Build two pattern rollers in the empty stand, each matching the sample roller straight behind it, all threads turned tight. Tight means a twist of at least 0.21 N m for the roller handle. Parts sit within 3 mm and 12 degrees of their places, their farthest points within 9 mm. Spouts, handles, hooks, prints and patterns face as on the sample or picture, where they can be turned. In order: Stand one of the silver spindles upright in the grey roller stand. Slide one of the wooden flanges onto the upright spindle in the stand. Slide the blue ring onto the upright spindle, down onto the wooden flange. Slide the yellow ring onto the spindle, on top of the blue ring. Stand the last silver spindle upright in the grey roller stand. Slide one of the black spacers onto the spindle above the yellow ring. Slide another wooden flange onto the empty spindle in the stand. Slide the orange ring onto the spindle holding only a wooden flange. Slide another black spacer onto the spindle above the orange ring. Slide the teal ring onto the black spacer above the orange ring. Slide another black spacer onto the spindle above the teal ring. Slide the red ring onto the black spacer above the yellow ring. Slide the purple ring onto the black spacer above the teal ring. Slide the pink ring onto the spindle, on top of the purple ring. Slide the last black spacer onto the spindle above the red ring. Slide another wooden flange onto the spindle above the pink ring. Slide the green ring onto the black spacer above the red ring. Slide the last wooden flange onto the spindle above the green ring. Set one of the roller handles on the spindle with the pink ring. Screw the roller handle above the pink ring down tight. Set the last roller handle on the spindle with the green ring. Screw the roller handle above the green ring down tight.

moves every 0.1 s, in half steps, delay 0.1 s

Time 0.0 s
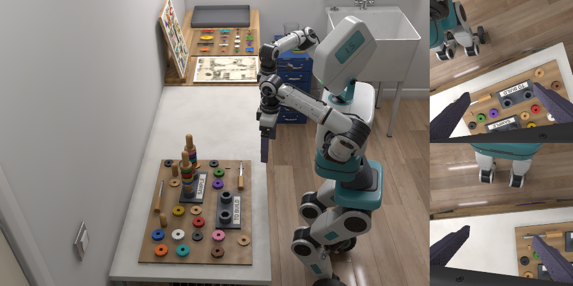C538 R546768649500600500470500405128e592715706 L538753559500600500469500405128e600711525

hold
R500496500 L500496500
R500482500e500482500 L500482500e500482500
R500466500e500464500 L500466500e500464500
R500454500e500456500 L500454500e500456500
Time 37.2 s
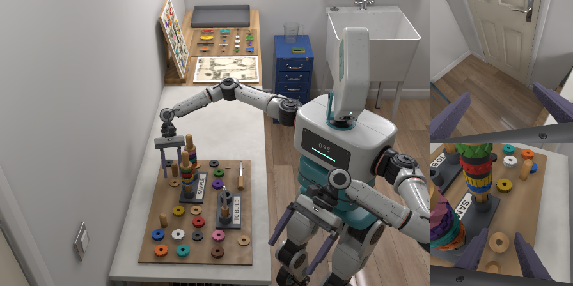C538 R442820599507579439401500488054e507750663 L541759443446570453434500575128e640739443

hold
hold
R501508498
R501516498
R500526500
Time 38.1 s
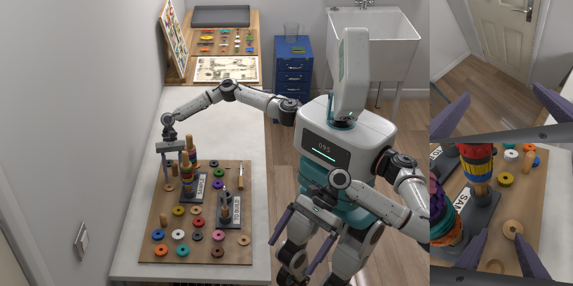C538 R442827599507579439401500488054e506751661 L541759443446570452434500575128e640739443

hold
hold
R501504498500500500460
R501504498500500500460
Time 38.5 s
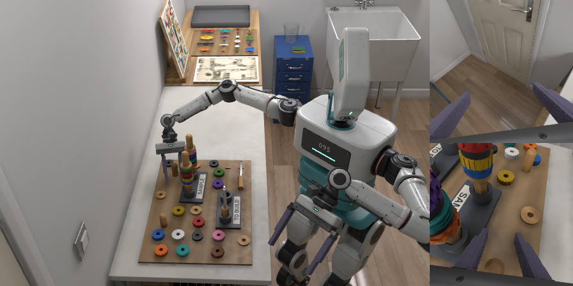C538 R442828599507579439401500488054e505751661 L541759443446570452434500575128e640739443

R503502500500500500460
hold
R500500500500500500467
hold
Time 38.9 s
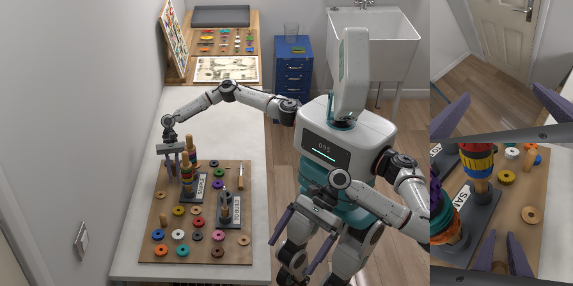C538 R442829599507579439401500488014e505751661 L541759443446570452434500575128e640739443

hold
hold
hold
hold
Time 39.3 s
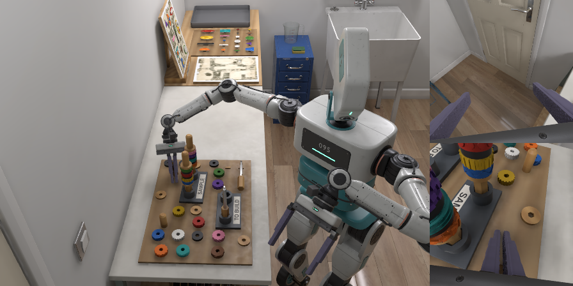C538 R442829599507579439401500488000e505751661 L541759443446570452434500575128e640739443

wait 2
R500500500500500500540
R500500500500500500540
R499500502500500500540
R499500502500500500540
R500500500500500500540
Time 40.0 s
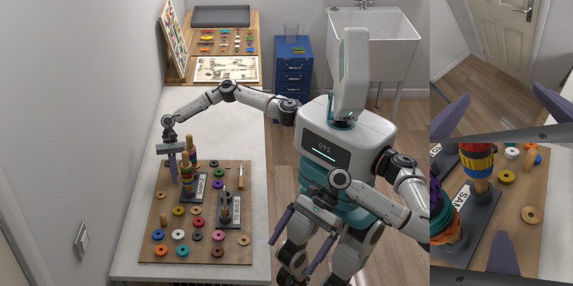C538 R442829599507579439401500488000e505751661 L541759443446570452434500575128e640739443

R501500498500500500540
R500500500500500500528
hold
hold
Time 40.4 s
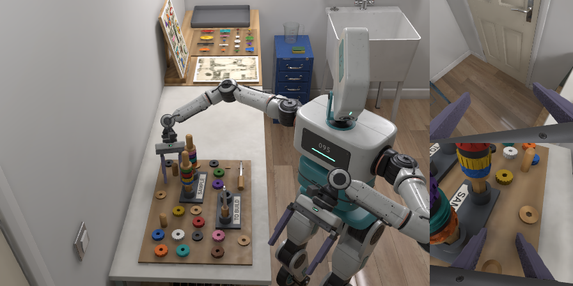C538 R441828599506579439401499488061e505751661 L541759443446570452434500575128e640739443

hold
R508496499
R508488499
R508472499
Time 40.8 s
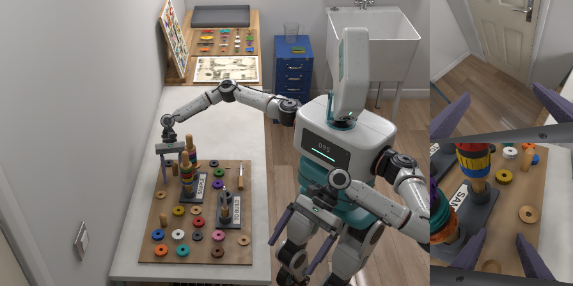C538 R441828599506579439401499489060e505751661 L541759443446570452434500575128e640739443

R508454499
R503454500
R500468500
R500482500
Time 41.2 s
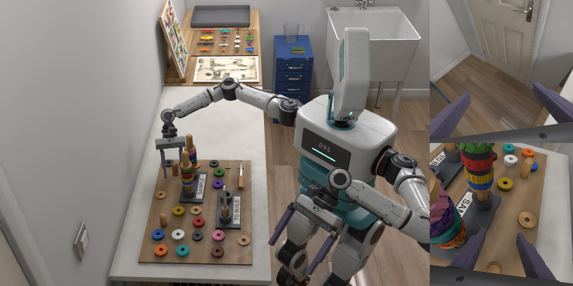C538 R442820599507579439401499488062e507750663 L541759443446570452434500575128e640739443

R500492500
hold
hold
hold
hold
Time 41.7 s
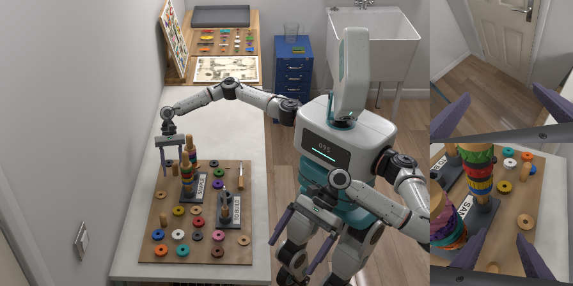C538 R442818599507579439401500488062e507750663 L541759443446570452434500575128e640739443

R493502489503500500500
R484504479504500501500
R470506462507500501500e467494462
R458508447512500502500e455492444
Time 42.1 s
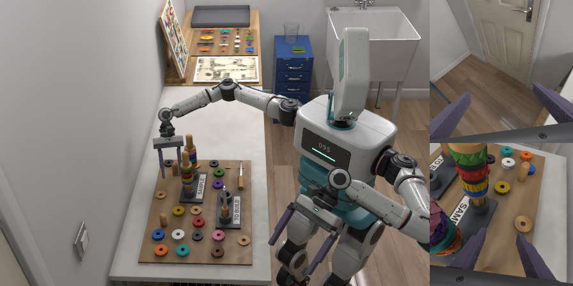C538 R439819594507581441401500488062e503749659 L541759443446570452434500575128e640739443

R453510437514500502500e451494431
R455510442514500502500e454498427
R466506456512500502500e469498443
R478504474506502502500e484500466
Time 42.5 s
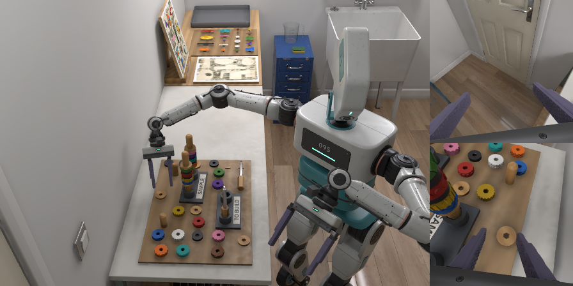C538 R430821582507586450401500487062e494749643 L541760443446570453434500575128e640739443

R491502489e493500486
Re498498496
hold
R500500500
R500502500
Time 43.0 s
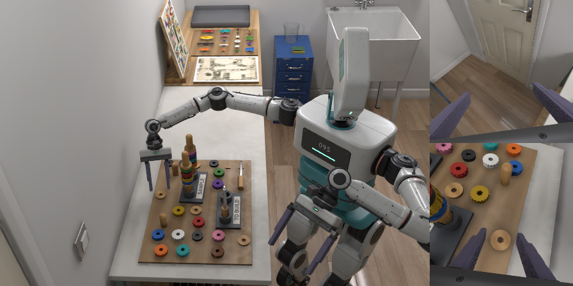C538 R429821581506586450401500488062e493749642 L541759443446570452434500575128e640739443

R500508500
R500516500
R500524500
R500530500
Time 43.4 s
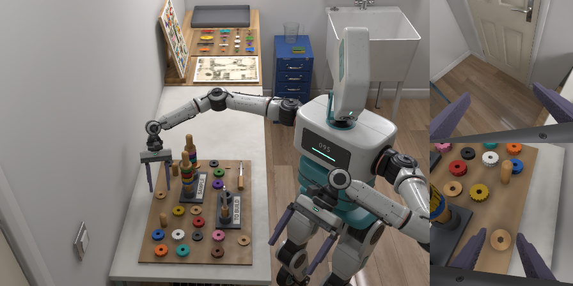C538 R429823581506586450401500488062e493749642 L541759443446570452434500575128e640739443

R500528500
R500520500500500500460
R500512500500500500460
R500504500502500501460
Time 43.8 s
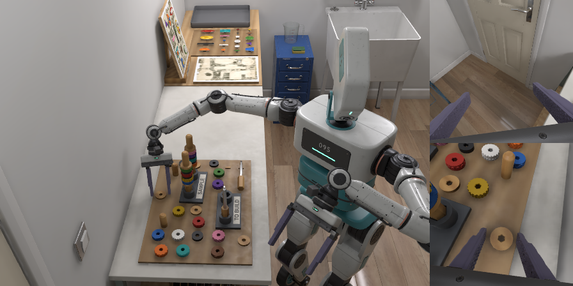C538 R429829581506586450401500488062e493751640 L541759443446570452434500575128e640739443

hold
R499500502500500500460
R500500500498500499490
R500500500500500500490
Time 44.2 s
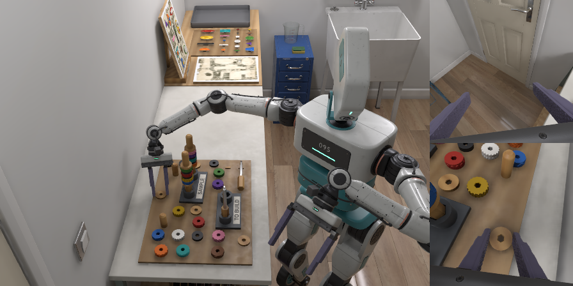C538 R429829581506586450401500488046e493751640 L541759443446570452434500575128e640739443

R500500500500500500490
hold
hold
hold
R500490500
